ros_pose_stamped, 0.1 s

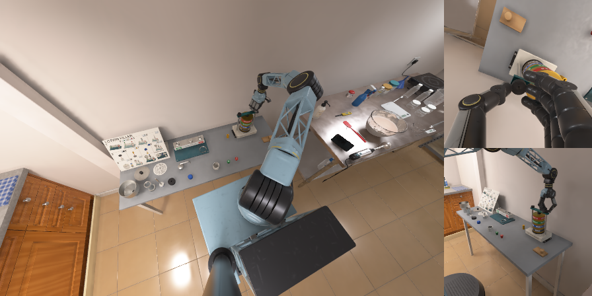R 777 -479 285, 0 0 -100, -28 96 0, 26, tips 0 -24 175, 30 18 176, 0 26 178, -30 19 176. Camera 3 176 1201, 48 -20 -85, -39 -92 0
pose: {position: {x: 0.7768, y: -0.4792, z: 0.2852}, orientation: {x: -0.141, y: 0.990, z: 0.000, w: 0.000}}
gripper: {position: 0.0262}
thumb: {thumb_x: 0.0000, thumb_y: -0.0240, thumb_z: 0.1751}
index: {index_x: 0.0303, index_y: 0.0183, index_z: 0.1764}
middle: {middle_x: 0.0000, middle_y: 0.0255, middle_z: 0.1781}
ring: {ring_x: -0.0303, ring_y: 0.0188, ring_z: 0.1764}

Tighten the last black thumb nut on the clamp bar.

pose: {position: {x: 0.7755, y: -0.4800, z: 0.2859}, orientation: {x: 0.054, y: 0.999, z: 0.000, w: 0.000}}
gripper: {position: 0.0112}
thumb: {thumb_x: 0.0000, thumb_y: -0.0154, thumb_z: 0.1720}
index: {index_x: 0.0303, index_y: 0.0174, index_z: 0.1765}
middle: {middle_x: 0.0000, middle_y: 0.0169, middle_z: 0.1759}
ring: {ring_x: -0.0303, ring_y: 0.0180, ring_z: 0.1765}
